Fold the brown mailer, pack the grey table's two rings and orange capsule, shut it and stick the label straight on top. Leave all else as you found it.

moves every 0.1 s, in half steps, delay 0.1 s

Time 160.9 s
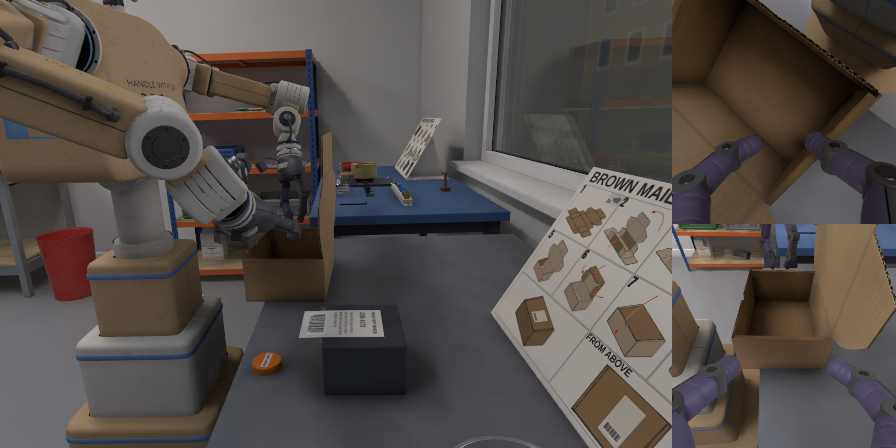C515 R469546415509550586599500489070t500457646i500543647e414481339 L474559490507592462442535574034t500525646i500475647e461489570

L511498474493450519500
L507510467497462505500
L504522455500474487500
L500538444507490469500
L500554435512498457500
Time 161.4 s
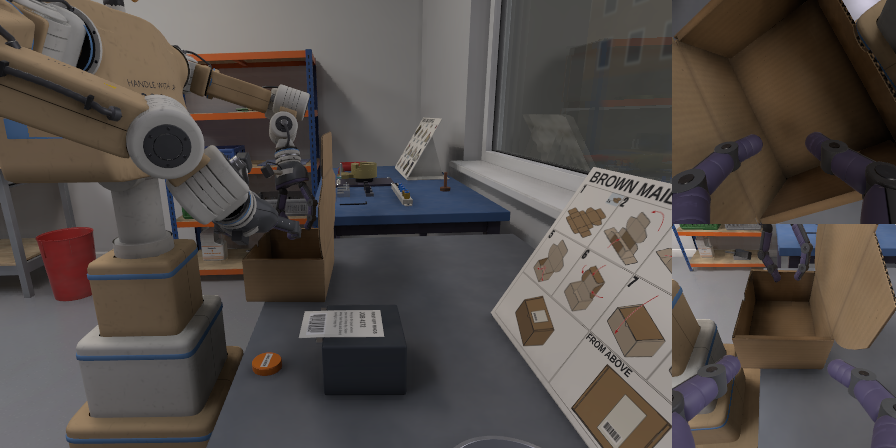C515 R469546415509550586599500490070t500457646i500543647e414481339 L477562480517592463419534548034t500525646i500475647e462493560

L506562442512502455500e488536418
L512564457510504464500e484532438
L522562477506502477500e486526467
L529554493
L529532500
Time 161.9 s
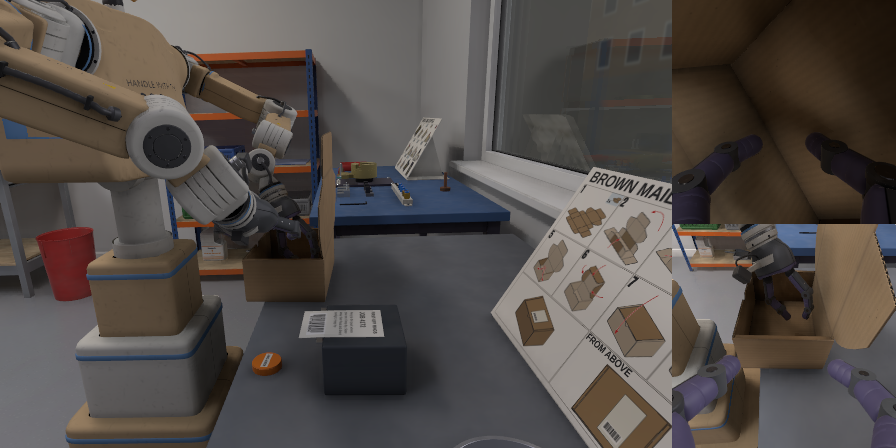C515 R469546415509550586599500490070t500457646i500543647e414481339 L481579468542586471432551552034t500525646i500475647e459502543

L525510501
L527500500
L533498499
L535496498
L537496499
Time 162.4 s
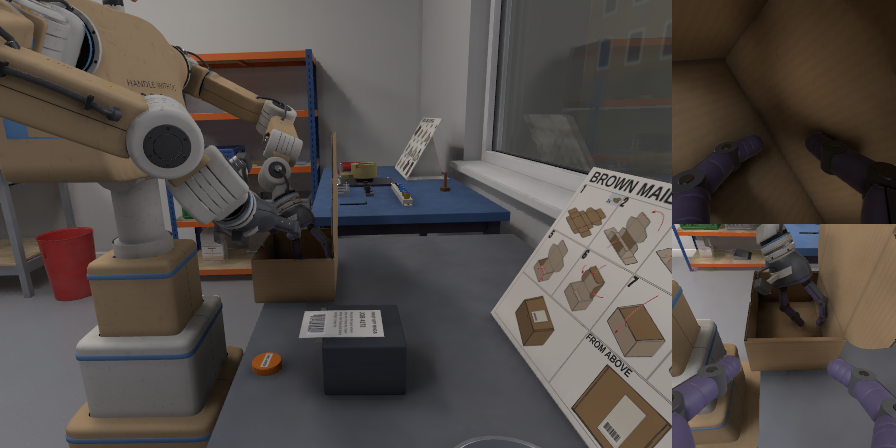C515 R469546415509550586599500490070t500457646i500543647e414481339 L490582467543586471432551552034t500525646i500475647e459502542

L539496499
L537496498
L523496500
L503496503
L487490504e502492501
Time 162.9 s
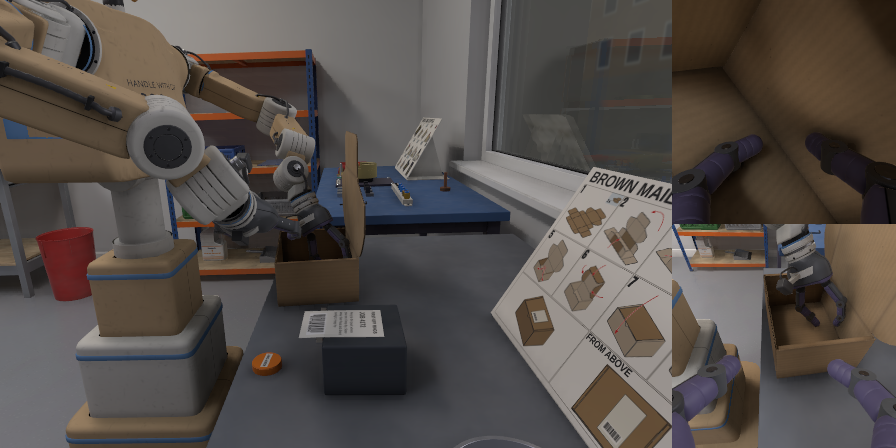C515 R469546415509550586599501490070t500457646i500543647e414481339 L498582466542586471432551553034t500525646i500475647e459501539

L478486504
L484488503
hold
hold
L497498503
hold
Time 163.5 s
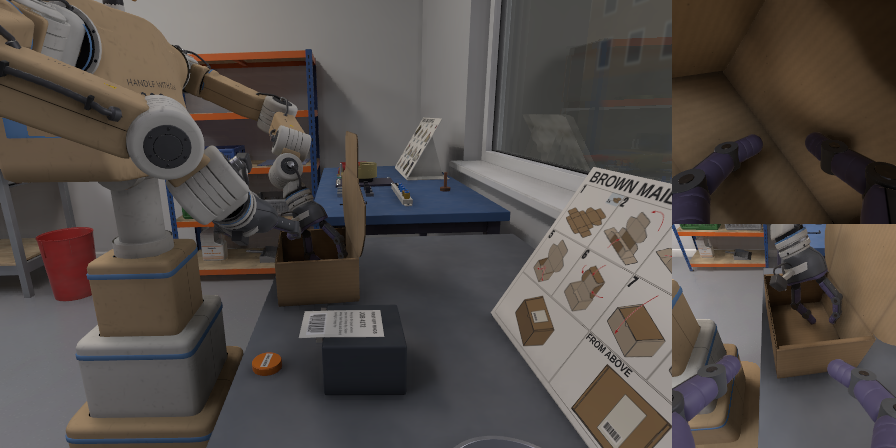C515 R469546415509550586599501490070t500457646i500543647e414481339 L496580467543586471432552552034t500525646i500475647e460500540

hold
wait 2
L497496505
hold
hold
L499498502
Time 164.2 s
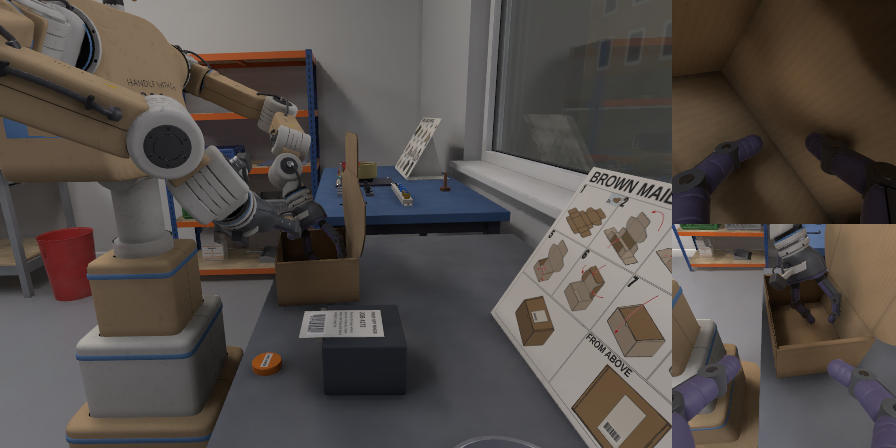C515 R469546415509550586599500490070t500457646i500543647e414481339 L495580467543586471432552552034t500525646i500475647e460500541

hold
R495498489496510501500 L497476505
R491502469489530505500 L496438509
R485504455486544508500 L497410511e520456513
R484504453486548510500 L497402511e521448508
R486504452486548510500 L491412528495498506500
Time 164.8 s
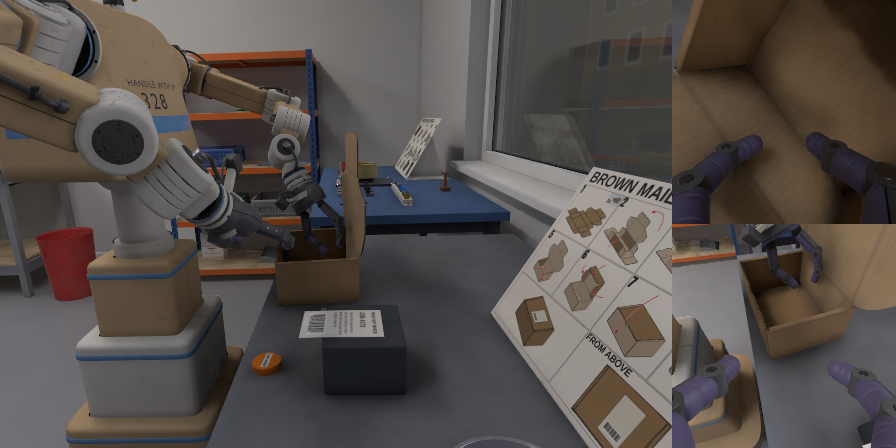C515 R468547408525557578594503467070t500457646i500543647e405478336 L495567469543585470433552552034t500525646i500475647e462495543

R488504453486548510500 L479436550487494514500
R489504455486548508500 L470460574477490521500
R489504455486548508500 L460476591471488527500
R491516455484544511500 L455486603465486531500
R496538457484538511500 L455490601466486533500e433512649
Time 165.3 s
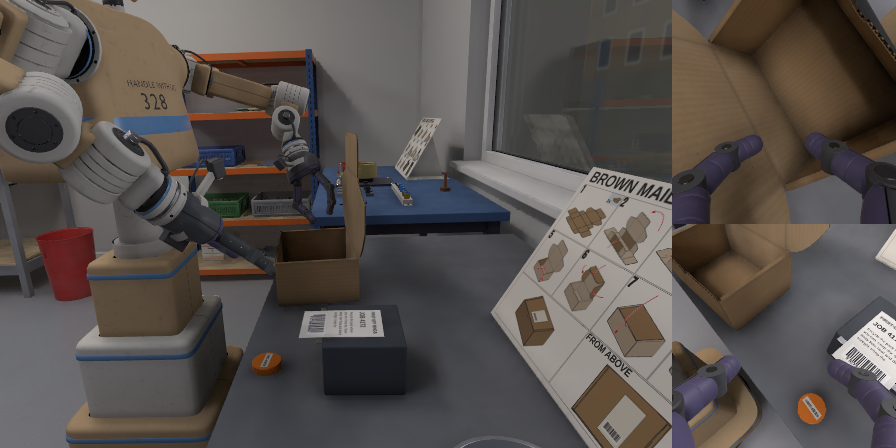C515 R466550394549569553570505429070t500457646i500543647e391470334 L488554486532585457421548537034t500525646i500475647e461491565

R503566462484530511500 L454488599464488534500e417504637
R511596466484524511500 L453488601464486534500e403498631
R510586476488514508500 L453490603463486532500
R504542491492506502500 L453490601463488532500
L451490602463488532500
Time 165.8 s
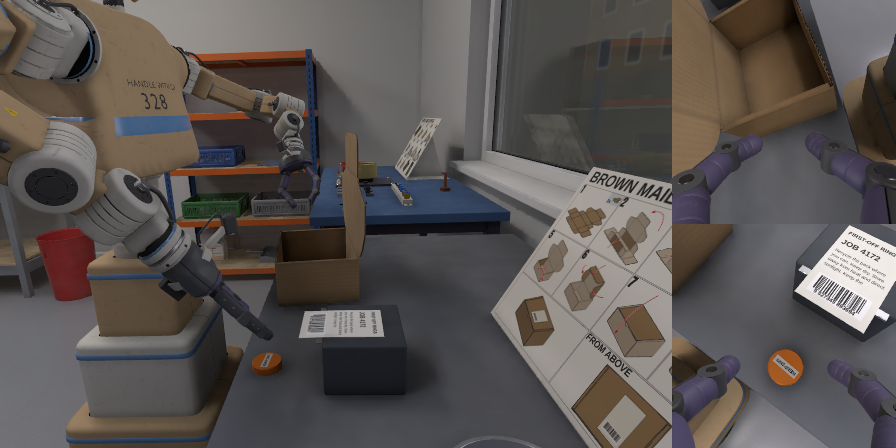C515 R468570384552579533553501415070t500457646i500543647e397476335 L476552512515574435406530512034t500525646i500475647e439492601

L453490601463486532500
R498498501 L455490601463486532500
L453492601463486530500
L462494578471490523500
L479496542485496513500
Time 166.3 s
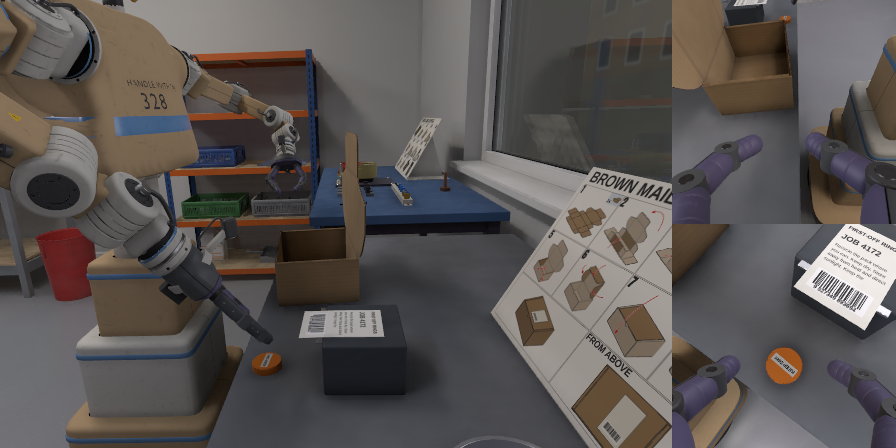C515 R468570384552579532553500415070t500457646i500543647e398477335 L463549538507554416400504494034t500525646i500475647e413484617

hold
L498498501498500501500
hold
hold
R501518502t500505500i500495500
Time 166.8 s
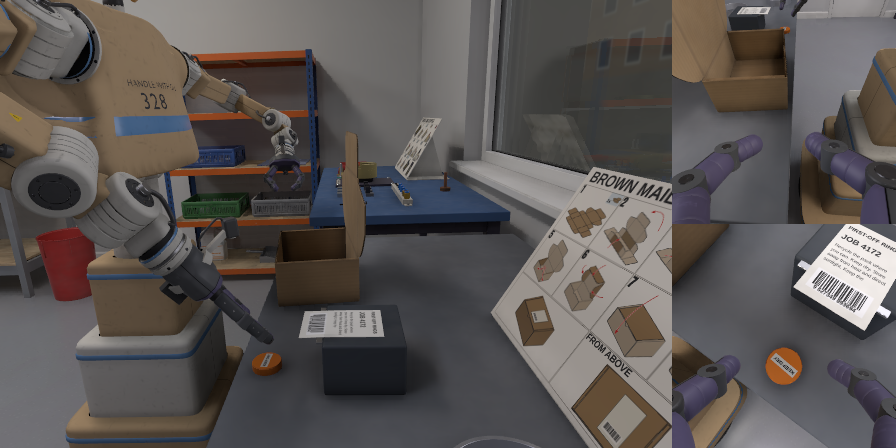C515 R468570384552579532553500415070t500457646i500543647e398477335 L462549540506550414400500493034t500525646i500475647e410482618

R506540505
R508550506t500505500i500495500 L499498498
R506550505t500503500i500495499
R504550505t500509499i500486498
R504546505t500501500i500499500
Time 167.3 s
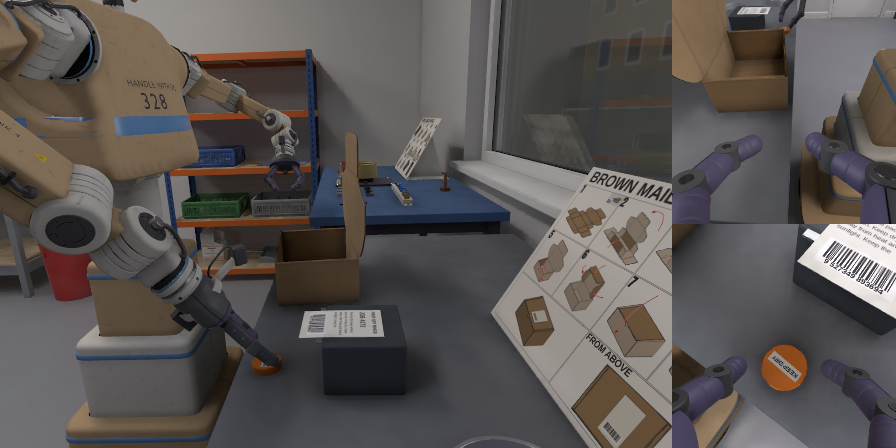C515 R470581385552579532553500415057t500463646i500536646e403483337 L462549540506550414400500493034t500525646i500475647e410482618

R503526503t500498500
hold
Ri500505501
Rt500497501i500506501
Rt500505501i500496501
Rt500511500i500489500
Rt500512500
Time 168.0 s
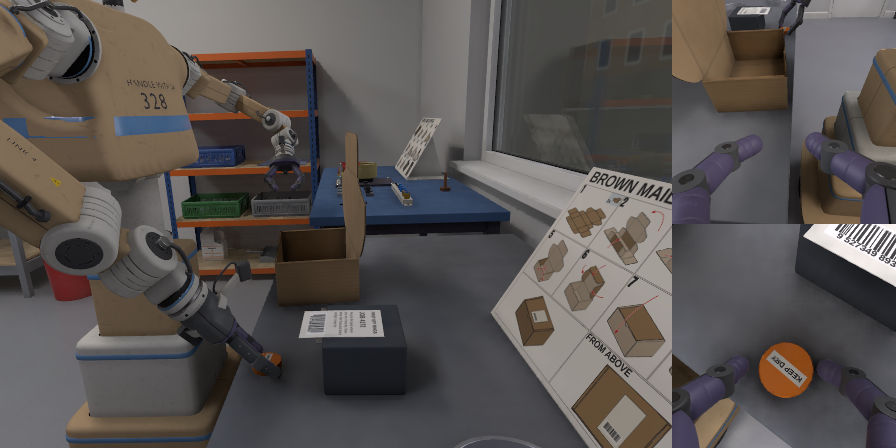C515 R471586386553579532553500415054t500464646i500534647e406488338 L462549540506550414400500493034t500525646i500475647e410482618

Rt500504499i500494499
Rt500509497i500486496
Rt500516495i500477492
Rt500517495i500476492
Rt500517495
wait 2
R498476499
